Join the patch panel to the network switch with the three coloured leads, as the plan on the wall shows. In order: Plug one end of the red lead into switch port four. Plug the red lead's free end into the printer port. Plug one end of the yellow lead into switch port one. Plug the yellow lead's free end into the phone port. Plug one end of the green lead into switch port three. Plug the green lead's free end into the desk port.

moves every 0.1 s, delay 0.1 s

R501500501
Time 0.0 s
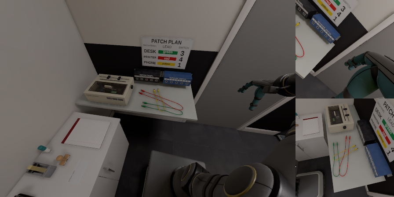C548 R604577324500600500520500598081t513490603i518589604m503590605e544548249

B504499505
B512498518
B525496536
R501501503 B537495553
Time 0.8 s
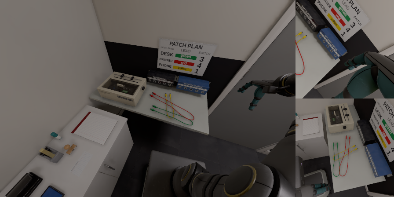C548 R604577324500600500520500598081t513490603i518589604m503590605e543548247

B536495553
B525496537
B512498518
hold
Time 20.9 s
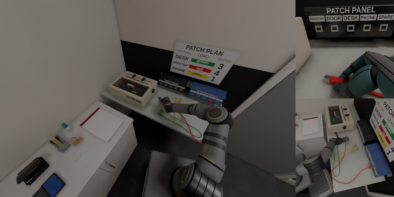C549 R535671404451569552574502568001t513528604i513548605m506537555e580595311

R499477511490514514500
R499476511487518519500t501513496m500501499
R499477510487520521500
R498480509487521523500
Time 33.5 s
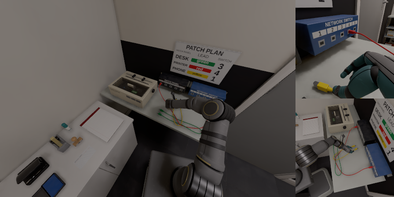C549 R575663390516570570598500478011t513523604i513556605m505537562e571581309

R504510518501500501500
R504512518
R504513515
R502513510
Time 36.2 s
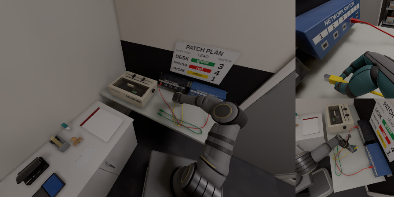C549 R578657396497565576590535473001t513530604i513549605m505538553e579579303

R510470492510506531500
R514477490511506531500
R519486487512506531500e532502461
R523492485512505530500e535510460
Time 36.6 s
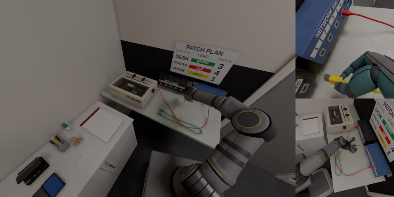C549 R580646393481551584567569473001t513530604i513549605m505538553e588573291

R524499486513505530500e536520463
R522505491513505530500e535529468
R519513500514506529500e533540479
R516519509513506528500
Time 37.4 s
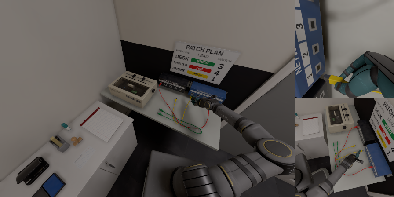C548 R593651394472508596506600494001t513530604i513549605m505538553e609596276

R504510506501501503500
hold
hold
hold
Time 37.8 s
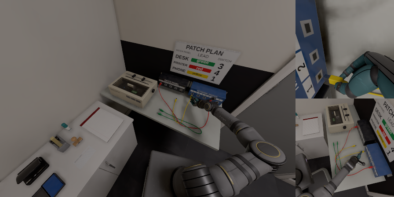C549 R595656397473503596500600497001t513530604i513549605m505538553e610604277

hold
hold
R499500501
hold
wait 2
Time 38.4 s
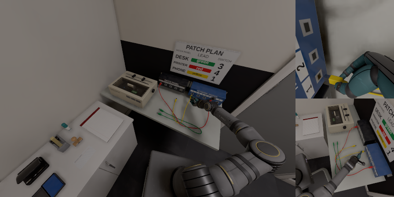C549 R595656397473504596500600496001t513530604i513549605m505538553e610604278

R501500501
R501499502500500501500
R502499503500500502500
R503499504500500502500
R504499506500500502500
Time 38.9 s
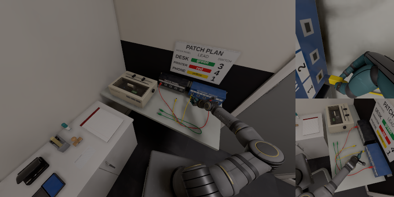C548 R595656398473503596499600496001t513530604i513549605m505538553e610605278

R504499507
R503499507500500501500
R504499507
R503499506
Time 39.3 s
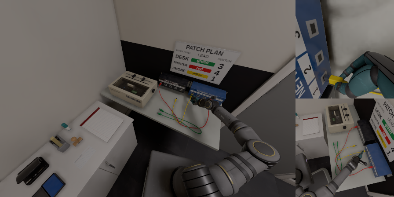C549 R596655400473503596497600496001t513530604i513549605m505538553e610608279

R503499505
R503499504
hold
hold
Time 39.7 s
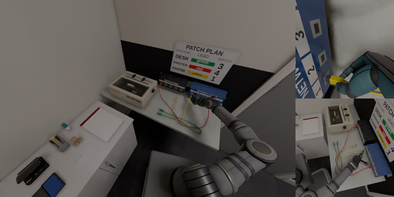C548 R597655401473503596497600496001t512531603i513550605m505538553e610609281

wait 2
R501499502t504521491i504479490m500499501
R502499503t506532482i507468481
R502499504t507534480i508466478
R503498505
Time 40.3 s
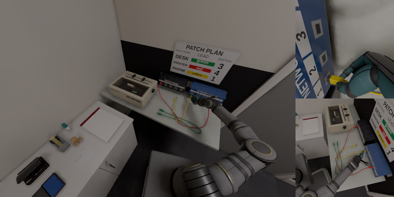C548 R597655402473503596497600496000t512532603i513549604m505537553e610609281

R503498506m500501499
R504498506
R504499506
R504498506
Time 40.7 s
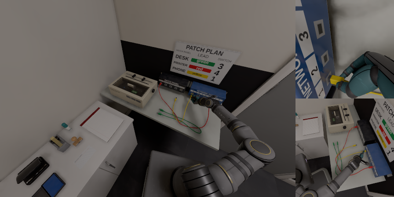C548 R598655402472503596497600496000t511532603i513550604m505538553e610610282

R504498507
R503498508
R504498508
R503498508
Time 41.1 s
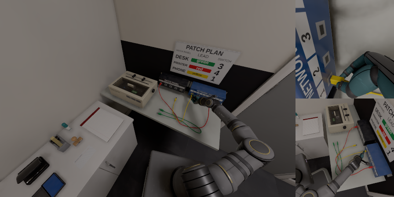C548 R598655403472503596497600496000t511532603i513550605m505538552e609610282

R504498507
R504498507
R504498508
R505498508
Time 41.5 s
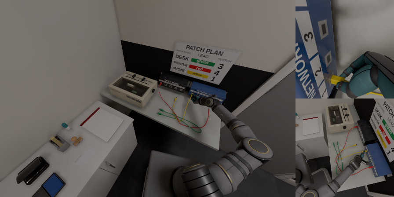C548 R599655404472503596497600495000t511532603i513550605m505538552e609611283

R505498509
R505498509
hold
Rt508532480
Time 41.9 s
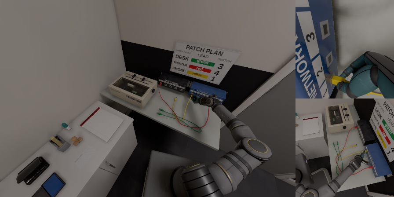C548 R599655404472504596497600495000t509533603i513550605m505538552e609611284

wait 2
R502499505
R500500502
R499500500
R498501499t507525487i506472485
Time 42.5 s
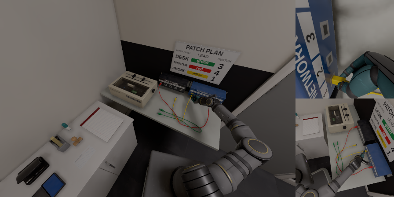C548 R599655404472503596497600496000t509533602i513550605m505538552e609611283

Rt502509497i502490497
Rt499500500i500501500
R500500501t499500499i500502500
Rt499499499i500502500
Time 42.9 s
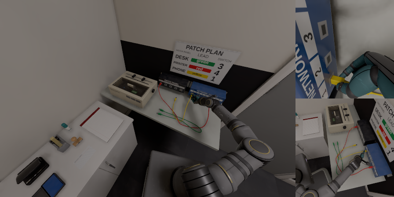C548 R598655403473503596497600496002t509531603i513552605m505538552e609610282

Rt499499499i499502500
Rt499498500i499503500
Ri500502500
Ri500500499
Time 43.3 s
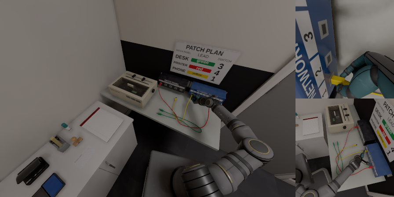C549 R598655403473503596497600496005t509529603i513555605m505538552e609610282

R500499500t501497500i500499500m500499502
Rt503496501i500500501m500499505
Ri500501501m500500504
R501500498t503497501m500498504
R502500494499500498500t502498501m500498504
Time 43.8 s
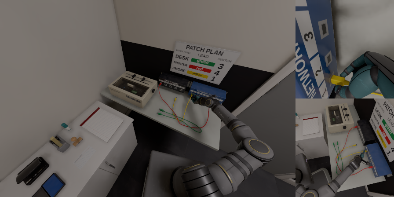C549 R598655403473503596497600496008t511525603i513555606m506537556e609610282

R503498488497500495500
R503495480495499491500m500500502
R501490476492499486500m500500502
R497484475490498480500
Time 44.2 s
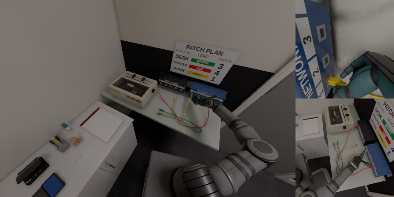C549 R599655400473507596502600494009t512523604i513555606m506535560e610606280

R491482478487498475500m500501501
R485482483485498472500m500501501
R477488490485498471500
R469496497485498470500
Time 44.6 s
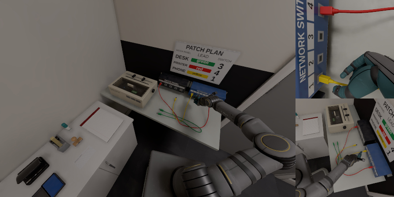C548 R597650392475527593529594481010t512523604i513555606m506536561e604586279

R463504502485498470500
R460508505485498470500
R459509506485498470500
R458510507485498469500
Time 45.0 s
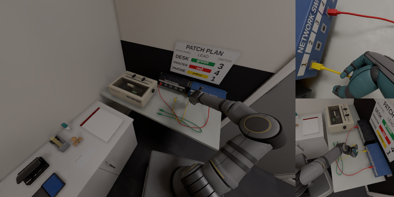C549 R586651391487550586560573467010t512523604i513555606m506536562e590574290

R458511507486498469500
R457512507486498469500
R461514507486498470500
R466517508486498471500
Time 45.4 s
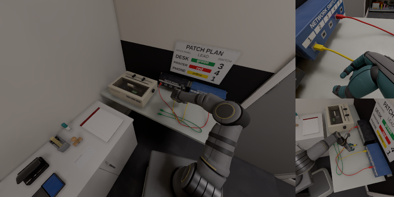C549 R572655393506565576583539460010t512523604i513555606m506536562e575577305

R475518508489498475500
R484515507492499481500
R492510505495499488500
hold
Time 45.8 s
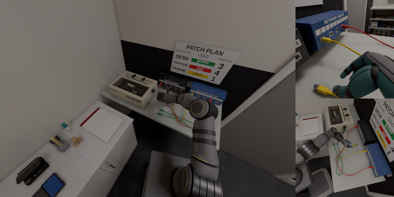C549 R563661395526570567591506458010t512523604i513555606m506536562e561588316

hold
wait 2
R501500500
hold
R502500500
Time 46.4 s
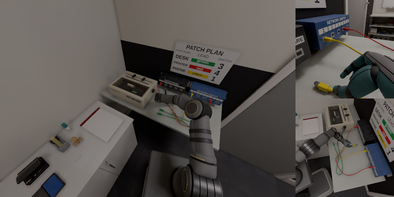C549 R562662395529570565591500459010t512523604i513555606m506536562e558590317

hold
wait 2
R502502503
R503504506500501500500
R506508513
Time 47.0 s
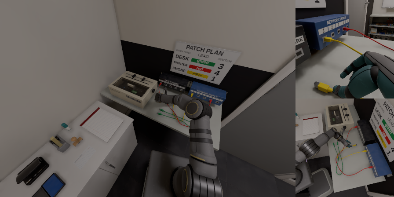C549 R562662396529570565591500459010t512523604i513555606m506536562e558591317

R508510517500502500500
R508513518
R507513515501501500500
R504513510
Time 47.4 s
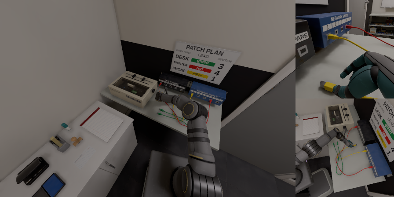C549 R564666401531570564590500457010t512523604i513555606m506536562e556597319

R504512506t500502500i500496500
R502510503500500500500t500505500i500494500
R501507502i500493500
Rt500504500i501493499
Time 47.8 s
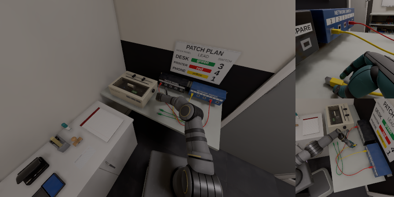C549 R566670404531570565590500457007t513525604i513552606m506536562e555602321

Rt500504500i501493499
R501501500t500503499i501495498
Rt501508497i502491496m500500499
Rt501513495i502486494m500500497
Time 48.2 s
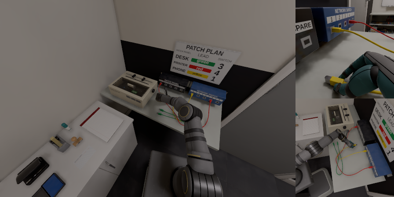C549 R566671404531570565590500457002t513527605i513548606m506536562e554603321

Rt501514495i502486495
Rm500500497
Rm500500497
hold
Rm500500497
hold
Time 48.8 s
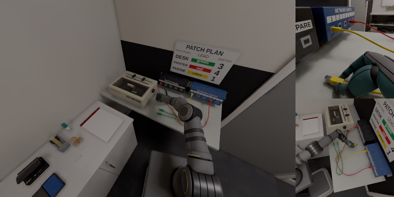C549 R566671404531570565590500457001t513528604i513547605m506536556e554603321

hold
R500495500502500503500m500500498
R500487499504501508500
R499475499507501515500
R499466498510501522500m500501499e532463484
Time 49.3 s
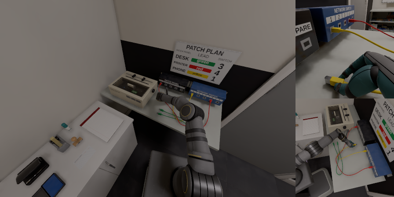C549 R565669404528569567590506456001t513528604i513547605m506536554e556601320

R499463498513501526500
R499463497515501529500
R499465498515501529500
R498467498515501530500
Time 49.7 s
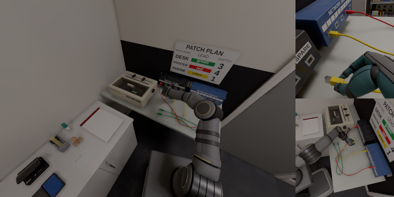C549 R564657404508564577582540459002t513528604i513547605m506537553e567588314

R498471499514501529500
R496474499515501530500
R493481501515501529500
R490489504515501530500
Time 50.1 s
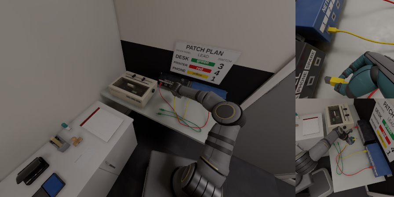C549 R562646404489548587561572468001t512528604i513547606m506537553e578579305

R490499508515500529500e525509487
R493507510515500529500e526517491
R499515513515501528500e525525495
R505520515514501527500
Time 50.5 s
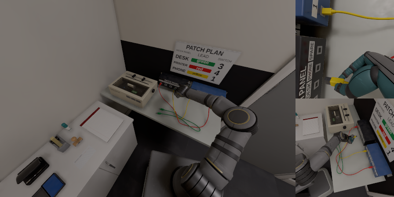C549 R558645407476526594531593482001t512528604i513547606m506537553e587581300

R510525518512501523500
R511527519510500518500
R510523517507500512500
R507518512504500507500
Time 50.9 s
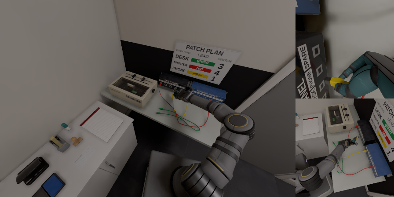C549 R561653413473506596505600495001t512528604i513547606m506537553e593592300

R505509507
hold
Rt503513496
hold
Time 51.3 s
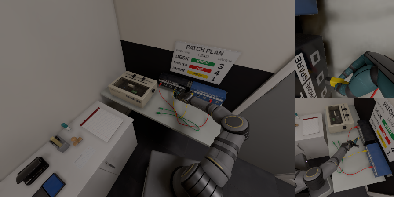C549 R563656416473502596501600498001t512528604i513547606m506537553e594598302

hold
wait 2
R499499500
R499498500
hold
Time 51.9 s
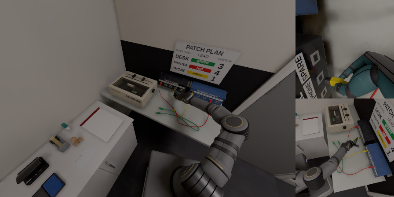C549 R562656416473502596501600498001t512528604i513547606m506537553e594598302

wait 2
R500500500
hold
R500500500500500501500
R501499501499500501500
R503499502498500502500
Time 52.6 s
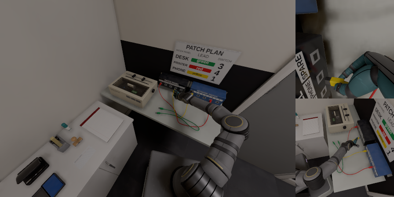C549 R562656416473502596500600498001t512528604i513547606m506537553e594598302

R504498503496500503500
R505498504496500504500
R505498505496500503500
R505499506497500502500
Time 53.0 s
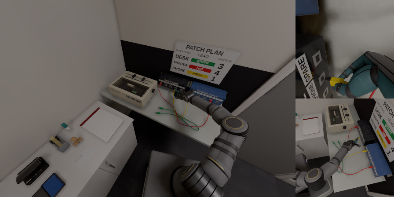C549 R563656417472505596497600494001t512528604i513547606m506537553e595601302

R504500507
R503500507
R503500506
R502499505t504513496
